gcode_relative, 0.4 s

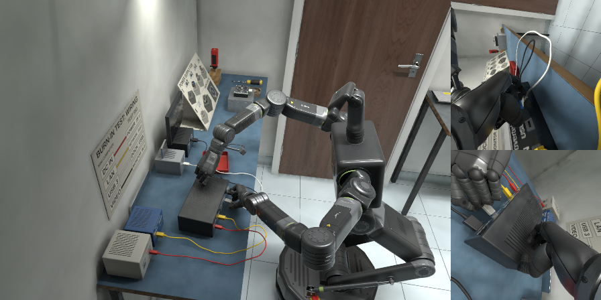R 643 106 83, 34 -3 -94, 12 99 1, 14, tips 17 27 106, 17 67 108, 6 44 74, -10 40 66, -22 39 59. L 525 160 34, 72 -11 -68, 16 99 0, 5, tips 19 -33 107, 18 -60 108, 6 -45 63, -10 -43 56, -22 -42 51. Base. Camera 415 1170 1112, 10 -78 -62, -99 -15 2

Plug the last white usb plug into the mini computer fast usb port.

T1 G91 G1 X-0.4 Y0.0 Z0.3 A0.0 B0.0 C0.0 S16.4
T1 M100 (index) 0.0 -0.9 -0.8
T2 G91 G1 X6.8 Y-0.1 Z-0.5 A0.0 B0.0 C0.0 S0.0
